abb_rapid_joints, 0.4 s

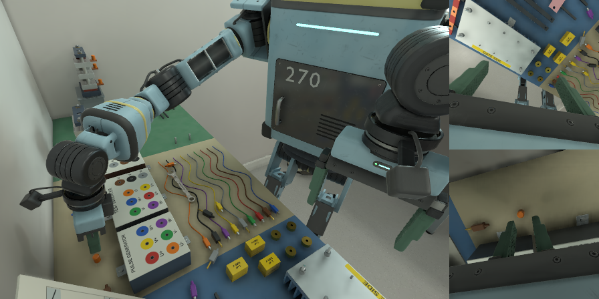R joints 72 18 -59 49 51 -81 45, 622 -237 62, 13 -5 -99, -34 -94 0, 27. L joints 95 44 -78 117 -90 99 -107, 393 180 268, 0 0 -100, 0 -100 0, 110. Torso joints 505. Base. Camera 691 167 529, -65 -50 -56, -63 77 4
T_ROB_R: MoveAbsJ [71.6,18.0,-59.2,48.6,50.6,-80.9,44.7], vmax, fine, tool0;
T_ROB_R: g_MoveTo 27.1;
T_ROB_L: MoveAbsJ [94.9,43.7,-78.1,117.1,-90.1,99.0,-107.0], vmax, fine, tool0;
T_ROB_L: g_MoveTo 110.0;
Set_torso [505.5];
Set_base [0.0,0.0,0.0];

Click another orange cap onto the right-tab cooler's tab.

T_ROB_R: MoveAbsJ [73.0,15.0,-59.2,42.6,50.3,-78.8,42.6], vmax, fine, tool0;
T_ROB_L: MoveAbsJ [94.8,43.8,-78.1,117.1,-90.1,98.9,-107.1], vmax, fine, tool0;
Set_base [-0.1,0.1,0.0];
